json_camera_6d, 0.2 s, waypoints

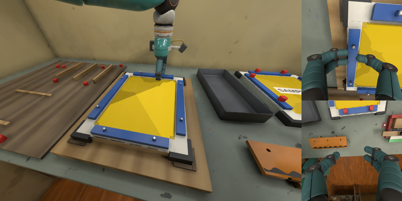R 464 -2 68, 0 75 66, 98 13 -15, 60, tips 0 -39 145, 12 38 146, -12 38 146. L 37 -99 423, -1 74 67, -19 65 -73, 14, tips 0 18 128, 12 -14 130, -12 -14 130. Base. Head 12 41. Camera 247, 0 -75 -66
{"right": {"position": [0.464, -0.002, 0.068], "rotation": [0.195, -0.647, 0.737, 0.981, 0.126, -0.148], "gripper": 0.060, "thumb": [0.000, -0.039, 0.145], "index": [0.012, 0.038, 0.146], "middle": [-0.012, 0.038, 0.146]}, "left": {"position": [0.037, -0.099, 0.423], "rotation": [0.981, 0.139, -0.134, -0.193, 0.654, -0.731], "gripper": 0.014, "thumb": [0.000, 0.018, 0.128], "index": [0.012, -0.014, 0.130], "middle": [-0.012, -0.014, 0.130]}, "base": [0.000, 0.000, 0.000], "head": [0.201, 0.722]}

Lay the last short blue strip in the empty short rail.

{"right": {"position": [0.465, -0.002, 0.068], "rotation": [0.194, -0.646, 0.738, 0.981, 0.126, -0.148], "gripper": 0.060, "thumb": [0.000, -0.039, 0.145], "index": [0.012, 0.038, 0.147], "middle": [-0.012, 0.038, 0.147]}, "left": {"position": [0.037, -0.097, 0.425], "rotation": [0.981, 0.140, -0.133, -0.192, 0.654, -0.732], "gripper": 0.013, "thumb": [0.000, 0.019, 0.128], "index": [0.012, -0.015, 0.130], "middle": [-0.012, -0.015, 0.130]}, "base": [0.000, 0.000, 0.000], "head": [0.201, 0.721]}
